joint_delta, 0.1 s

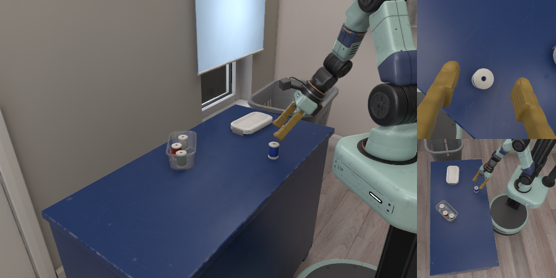R joints 93 21 134 -106 -33 -137, 163 -275 96, 51 -25 -82, -40 -92 3, 60. Torso joints 497. Camera 579 486 502, -23 -86 -46, -96 27 -3

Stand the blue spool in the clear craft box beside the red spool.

R512537503553503432500
